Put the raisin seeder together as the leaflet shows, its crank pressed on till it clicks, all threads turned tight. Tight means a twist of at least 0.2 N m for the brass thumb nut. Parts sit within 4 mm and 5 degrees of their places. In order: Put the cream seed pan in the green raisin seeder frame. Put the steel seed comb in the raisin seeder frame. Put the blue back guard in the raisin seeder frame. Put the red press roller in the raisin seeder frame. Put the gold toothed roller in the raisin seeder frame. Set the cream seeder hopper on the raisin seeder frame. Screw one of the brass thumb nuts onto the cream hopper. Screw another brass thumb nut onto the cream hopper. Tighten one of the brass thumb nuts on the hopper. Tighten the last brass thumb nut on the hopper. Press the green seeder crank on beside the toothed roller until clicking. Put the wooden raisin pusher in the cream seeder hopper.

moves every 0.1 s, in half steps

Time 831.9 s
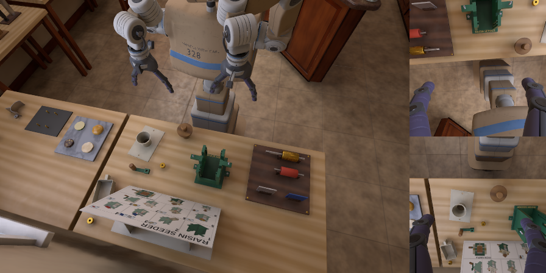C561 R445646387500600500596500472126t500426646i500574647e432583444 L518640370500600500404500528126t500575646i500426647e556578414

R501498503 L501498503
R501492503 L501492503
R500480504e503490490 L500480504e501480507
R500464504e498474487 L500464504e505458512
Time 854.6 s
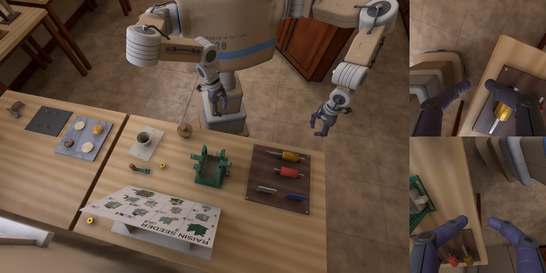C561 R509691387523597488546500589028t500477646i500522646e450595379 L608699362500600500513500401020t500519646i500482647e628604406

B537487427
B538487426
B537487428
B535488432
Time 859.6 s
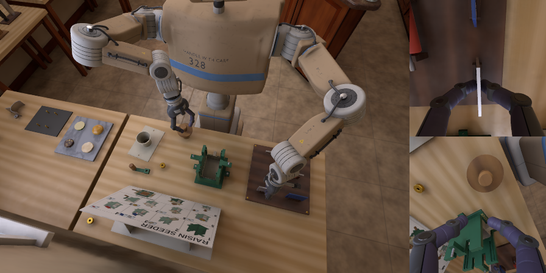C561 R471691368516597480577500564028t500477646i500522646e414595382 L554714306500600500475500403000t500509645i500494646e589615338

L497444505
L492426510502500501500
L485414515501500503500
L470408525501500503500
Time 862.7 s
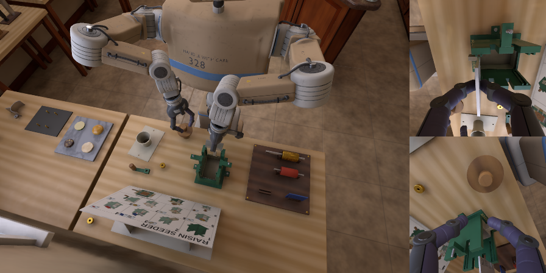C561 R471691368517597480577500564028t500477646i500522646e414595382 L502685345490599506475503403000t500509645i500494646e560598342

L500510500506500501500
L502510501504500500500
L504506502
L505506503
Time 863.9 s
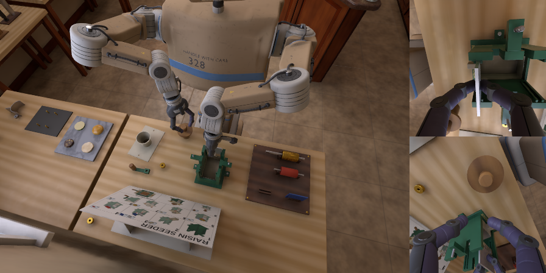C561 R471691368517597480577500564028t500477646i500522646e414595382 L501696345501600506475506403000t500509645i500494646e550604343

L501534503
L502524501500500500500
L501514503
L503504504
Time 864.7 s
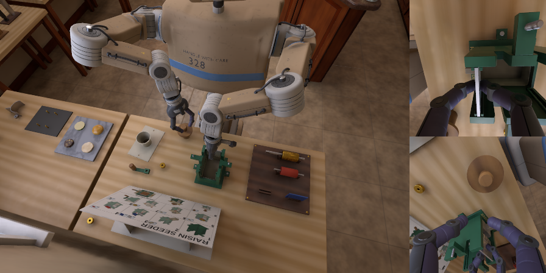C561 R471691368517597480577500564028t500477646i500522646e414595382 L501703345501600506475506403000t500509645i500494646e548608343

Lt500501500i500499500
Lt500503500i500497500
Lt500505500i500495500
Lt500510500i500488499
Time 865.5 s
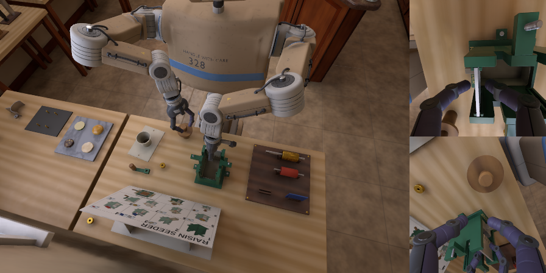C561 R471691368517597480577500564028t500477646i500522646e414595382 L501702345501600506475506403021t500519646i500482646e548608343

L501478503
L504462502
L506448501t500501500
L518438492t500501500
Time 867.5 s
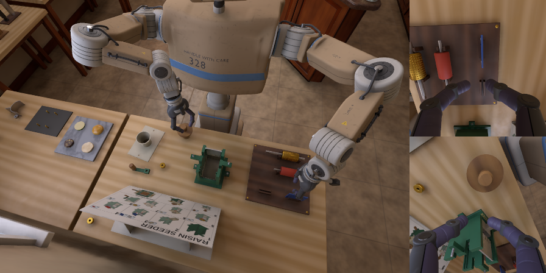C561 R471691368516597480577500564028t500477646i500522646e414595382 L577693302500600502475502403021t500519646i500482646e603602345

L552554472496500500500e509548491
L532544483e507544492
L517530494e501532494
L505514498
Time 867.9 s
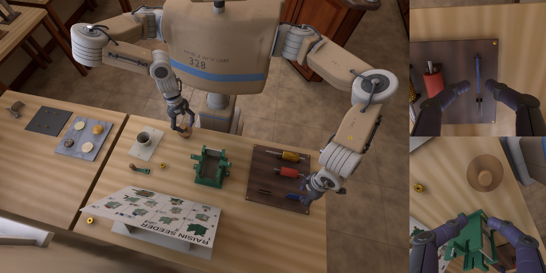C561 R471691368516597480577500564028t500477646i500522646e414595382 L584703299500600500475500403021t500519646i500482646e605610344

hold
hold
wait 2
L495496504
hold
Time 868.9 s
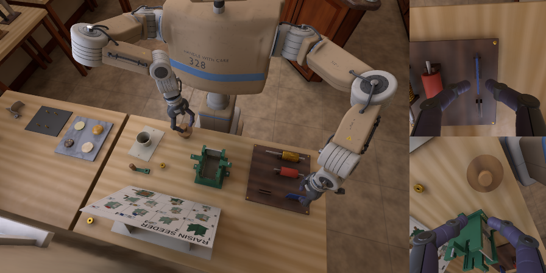C561 R471691368516597480577500564028t500477646i500522646e414595382 L583704299500600500475500403021t500519646i500482646e605610344

L498528504
L498538504e490538492
L498540504
L500536504
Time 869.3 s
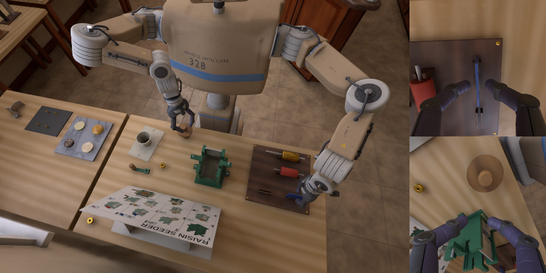C561 R471691368516597480577500564028t500477646i500522646e414595383 L583712299500600500475500403021t500519646i500482646e604617343

L498524504
L498514504
hold
hold
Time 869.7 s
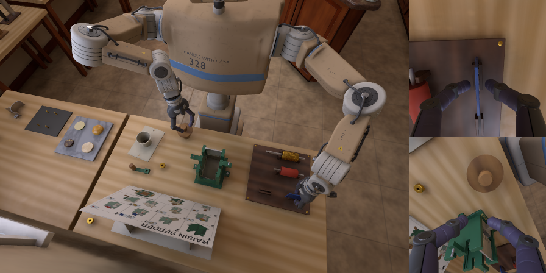C561 R471691368516597480577500564028t500477646i500522646e414595383 L583716299500600500475500403021t500519646i500482646e604619343

Lt500495500i500504500
hold
Li500504500
Lt500495500i500505500
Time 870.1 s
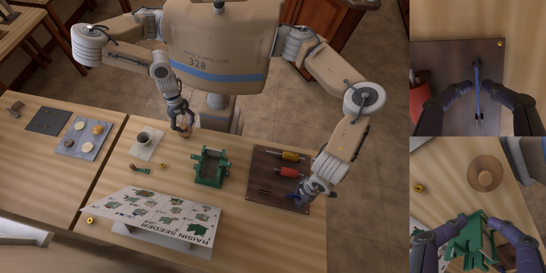C561 R471691368516597480577500564028t500477646i500522646e414595383 L583716299500600500475500403013t500514646i500485646e604619343

Lt500495500
Li500505500
Lt500495500i500505500
Lt500495500i500505500
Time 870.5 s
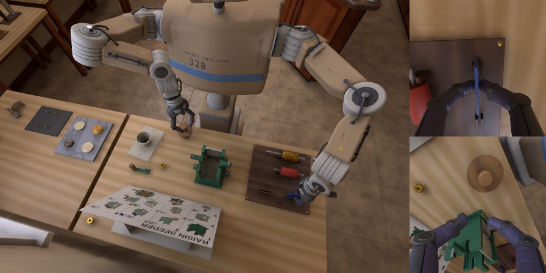C561 R471691368516597480577500564028t500477646i500522646e414595383 L583716299500600500475500403002t500509646i500490647e604619343

Li500505500
Lt500498499i500504498
Lt500495497i500510495
Lt500491495i500515492
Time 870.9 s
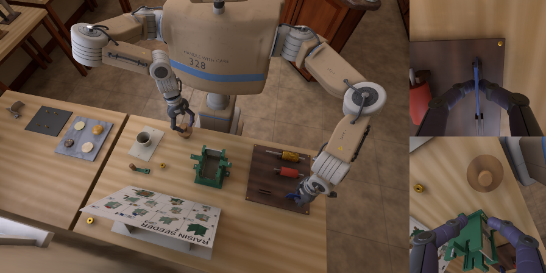C561 R471691368516597480577500564028t500477646i500522646e414595383 L583716299500600500475500403000t500508646i500492646e604619343

Li500514493
Lt500490496i500514494
hold
Lt500491496
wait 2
L499488502
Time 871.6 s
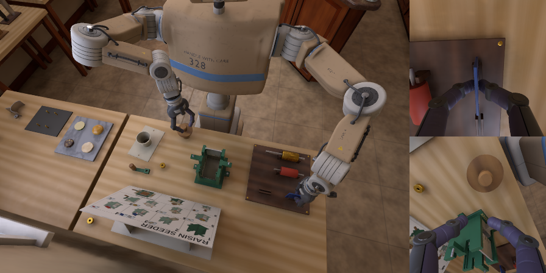C561 R471691368516597480577500564028t500477646i500522646e414595383 L583716299500600500475500403000t500507646i500492646e604619343

L498480504
L498464504
L497450505
L487434507
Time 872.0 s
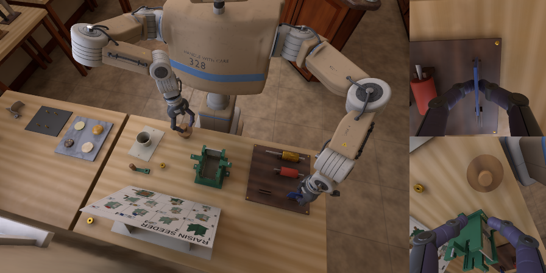C561 R471691368516597480577500564028t500477646i500522646e414595383 L583709299500600500475500403000t500507646i500492646e605615343

L475424509502500501500
L456424514
L438426521501500503500
L422436525503500504500e463454496
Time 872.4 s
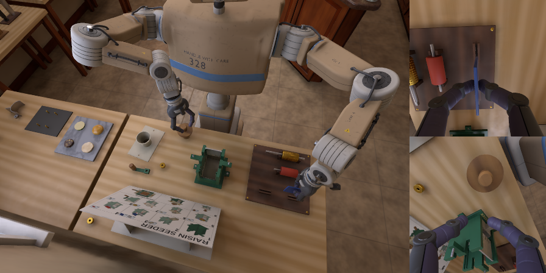C561 R471691368516597481577500564028t500477646i500522646e414595383 L574693301498600500475499403000t500507646i500492646e604607344

L411448529503500504500
L402458528503500504500e448468492
L398466531503500504500e439472491
L397472530501500503500e436478492
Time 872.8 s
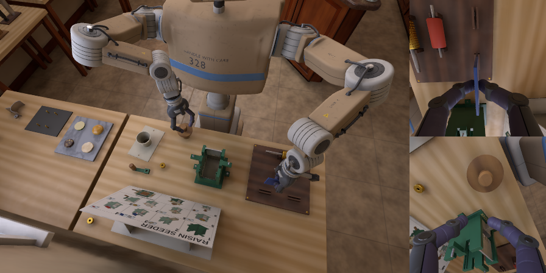C561 R471691368516597481577500564028t500477646i500522646e414595382 L553684306496600501475500403000t500507646i500492646e593599342

L398478531500500504500e436490492
L398482531502500505500
L398486531502500505500
L398490531
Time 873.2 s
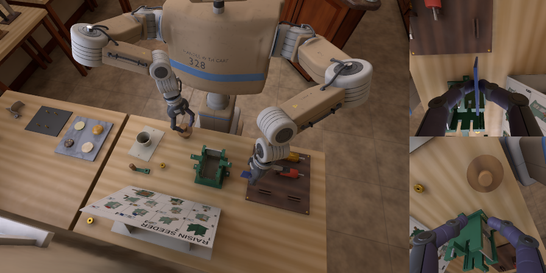C561 R471691368516597480577500564028t500477646i500522646e414595382 L531681312493600502475500403000t500507646i500492646e579597341

L396492532503500504500
L396496532502500505500
L399500529
L410506526500500504500
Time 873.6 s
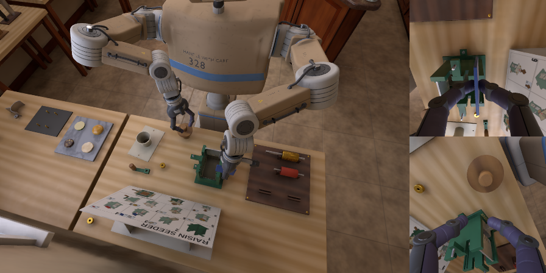C561 R471691368516597480577500564028t500477646i500522646e414595382 L508681317491600503475500403000t500507646i500492646e561599341

L423510524
L446510518
L468508512501500503500
L487502507
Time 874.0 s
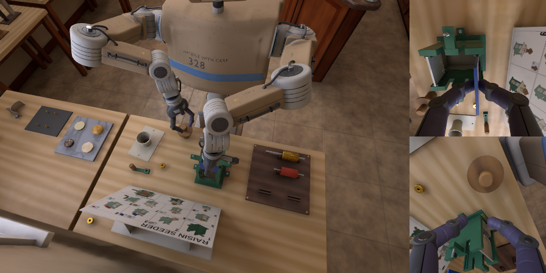C561 R471691368517597480577500564028t500477646i500522646e414595382 L495683320489599503475500403000t500507646i500492646e550601344

L498500504499500502500
L504498502
hold
hold
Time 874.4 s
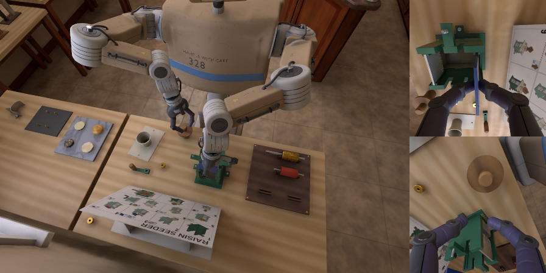C561 R471691368517597480577500564028t500477646i500522646e414595382 L495683320488599503475500403000t500507646i500492646e550602343

hold
L504498502
L505498503
L505498503
hold
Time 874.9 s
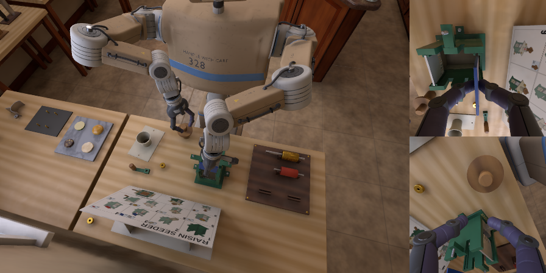C561 R471691368517597480577500564028t500477646i500522646e414595382 L495684320488599503475500403000t500507646i500492646e551602343

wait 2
L501500503
L501504503503500499500
L502508501504502497500
L501512503503502499500
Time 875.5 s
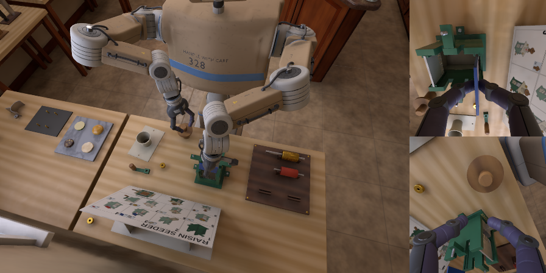C561 R471691368517597480577500564028t500477646i500522646e414595382 L495685320489599505475502403000t500507646i500492646e549603344

L504510502
L506508501
L505508503
L504508502501500498500
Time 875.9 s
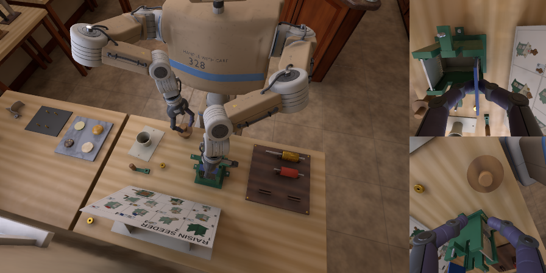C561 R471691368517597480577500564028t500477646i500522646e414595382 L495688320489599505474502403000t500507646i500492646e550604343

L501510503498500495500
L497514505498500492500
L494518506497500489500
L495520504496500486500
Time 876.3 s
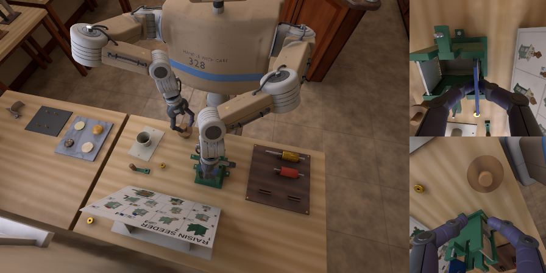C561 R471691368516597480577500564028t500477646i500522646e414595382 L495691320495600504475503403000t500507646i500492646e544606345

L497526505494500490500
L500532504497500494500
L503538504
L502536501
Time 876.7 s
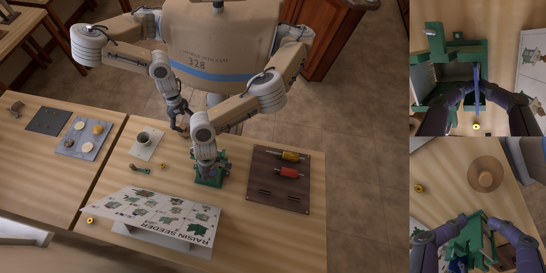C561 R471691368517597480577500564028t500477646i500522646e414595382 L494698320501600503475503403000t500507646i500492646e538611347

L503526504
L503514504
hold
hold
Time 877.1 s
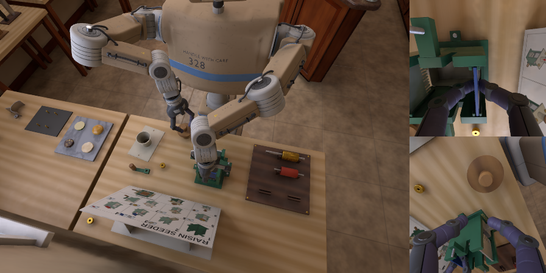C561 R471691368517597480577500564028t500477646i500522646e414595382 L494703320501600502475502403000t500507646i500492646e537614347

Lt500493497i500511495
Lt500498499i500504499
Lt500501500i500499500
Lt500503500i500497500
Lt500505500i500495500
Lt500511500i500490500
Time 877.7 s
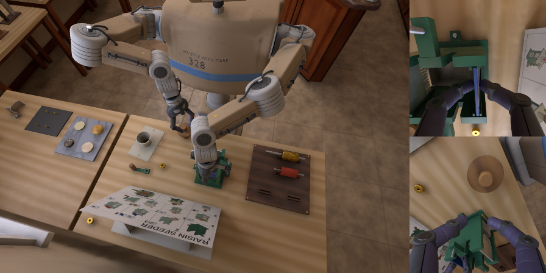C561 R471691368517597480577500564028t500477646i500522646e414595382 L494703320500600502475502403007t500511646i500488647e538614347

Lt500509500i500492500
L503498504i500495500
Li500499500
hold
L504496502
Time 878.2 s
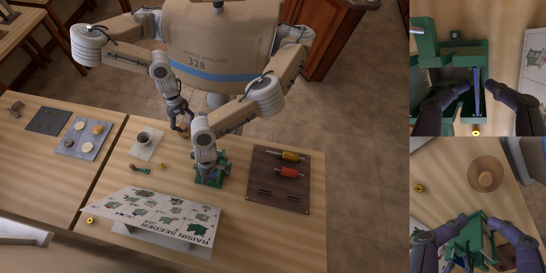C561 R471691368517597480577500564028t500477646i500522646e414595382 L494703320500600502475502403021t500519646i500482647e538614347

L504490502
L503480504
L503464504
L505450503500498500500t500506500i500494500
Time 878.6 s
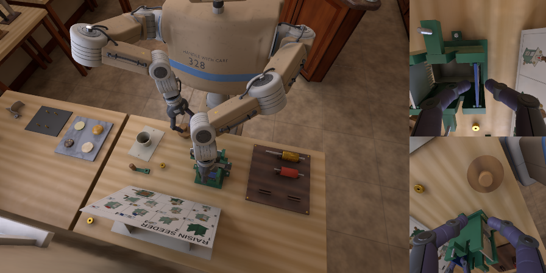C561 R471691368517597480577500564028t500477646i500522646e414595382 L494698320500600502475502403021t500519646i500482647e538611347

L511444504500494500500t500518500i500482500
L522442505500488500500t500529500i500471500
L537450504500480500500t500536500i500463500e537456491
L550460505500474500500t500538500i500460500e548456488
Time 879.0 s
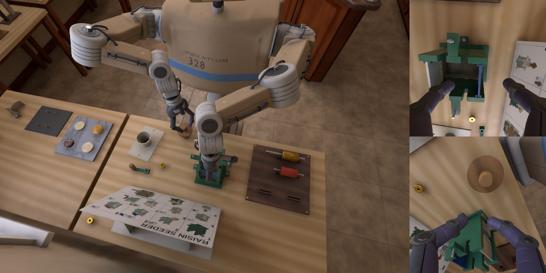C561 R471691368517597480577500564028t500477646i500522646e414595382 L499687321500600502486502401085t500552647i500451648e544603346

L559472505501470498500t500528500i500469499e558466486
L566480504500468500500t500516499e563474485
L568486505501470498500t500506499
L570488506501470498500
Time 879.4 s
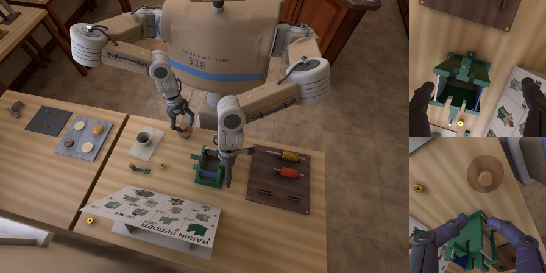C561 R471691368517597480577500564028t500477646i500522646e414595382 L513683322500600502509502400126t500575646i500426647e559596343

L568492505500470500500t500501500e561486493
L568496505500470500500e559486496
L568498505501468498500t500499500
L568498505501468498500
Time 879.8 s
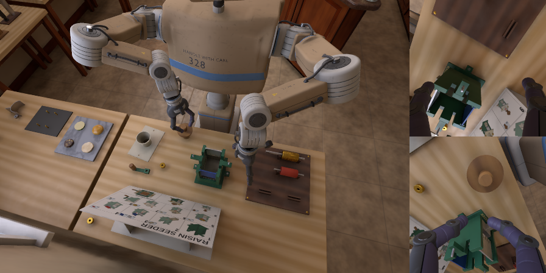C561 R471691368517597480577500564028t500477646i500522646e414595382 L528683322500600501533501406126t500575646i500426647e574594342

L565500506501470498500
L565502506501470498500
L568504505500470500500
L568504505498470499500
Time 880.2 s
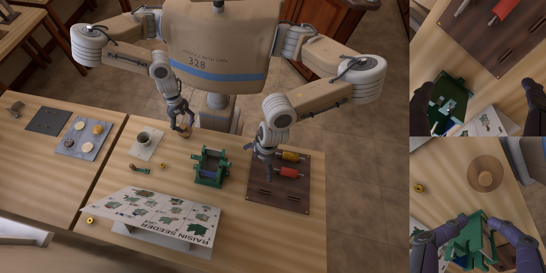C561 R471691368517597480577500564028t500477646i500522646e414595382 L543684323499600501553501415126t500574646i500426647e588596342

L565506506499470497500
L565508506501468498500
L563512505500468500500
L565514506500468500500e552510517
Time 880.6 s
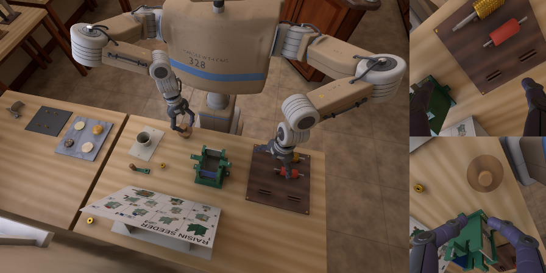C561 R471691368517597480577500564028t500477646i500522646e414595382 L557686324499600501572501430126t500574646i500426647e601599345

L565518506499468497500e548512517
L562520504498470499500
L559524505500470500500
L554528505500470500500
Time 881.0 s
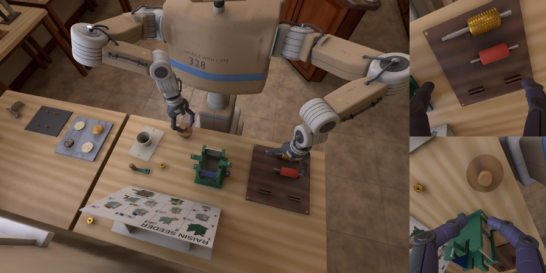C561 R472691368516597480577500564028t500477646i500522646e414595382 L570692325499600501586501449126t500574646i500426647e613602350

L550536505499468497500
L545542506499468497500
L534542505498472499500
L525540505500476500500
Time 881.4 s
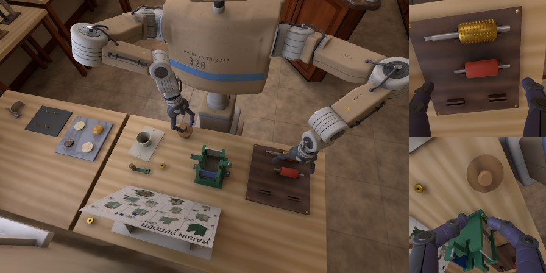C561 R471691368516597480577500564028t500477646i500522646e414595382 L580701326500600500595500469126t500574646i500426647e619609353

L514532503500482500500
L505520503498490499500
L500506504498496499500
hold
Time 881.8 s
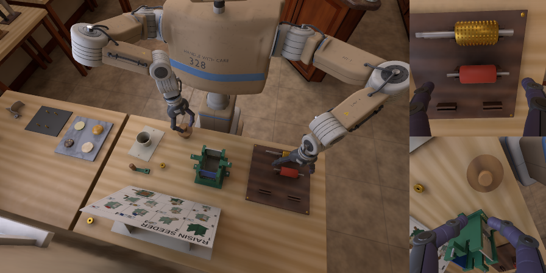C561 R471691368516597480577500564028t500477646i500522646e414595382 L581706326500600500597500476126t500574646i500426647e620612353

hold
hold
L497498501
L495496502
hold
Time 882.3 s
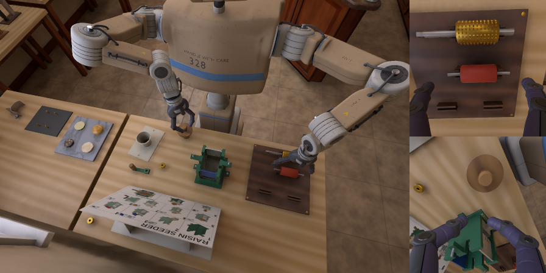C561 R471691368516597480577500564028t500477646i500522646e414595382 L581706326500600500597500476126t500574646i500426647e620612353

hold
hold
L499500502
L502506501
L502518501500502500500
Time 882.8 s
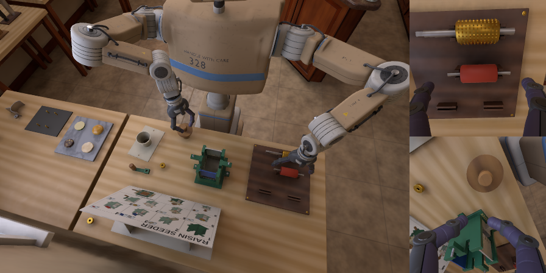C561 R471691368516597480577500564028t500477646i500522646e414595382 L581706326500600500597500476126t500574646i500426647e620612353

L502528501
L502538501
L501542503
L500532504
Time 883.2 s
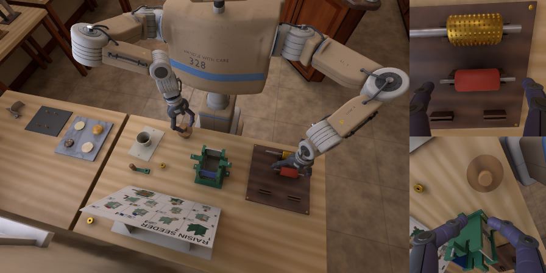C561 R471691368516597480577500564028t500477646i500522646e414595382 L581715325500600500597500475126t500574646i500426647e619617351

L500518504
L498506504
hold
hold
L499496502t500495500i500505500
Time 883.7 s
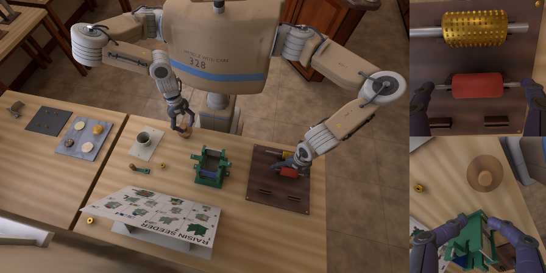C561 R471691368516597480577500564028t500477646i500522646e414595382 L581718326500600500597500475126t500574646i500426647e618618351

hold
Lt500495500i500505500
Lt500496500i500504500
Lt500499500i500501500
Lt500495502i500509503
Lt500490503i500518504
Lt500486504i500524505
Lt500486503i500522504
